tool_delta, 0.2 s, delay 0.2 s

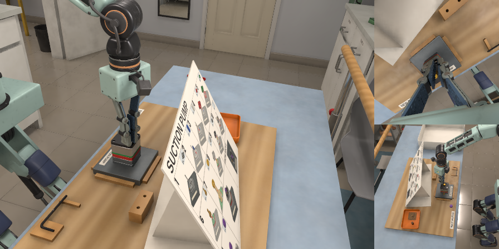R -114 439 615, 1 100 1, -63 1 -78, 8. Base. Camera 569, 3 54 84, 100 -6 0

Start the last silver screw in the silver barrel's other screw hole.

R500501501500501556492 B500500500
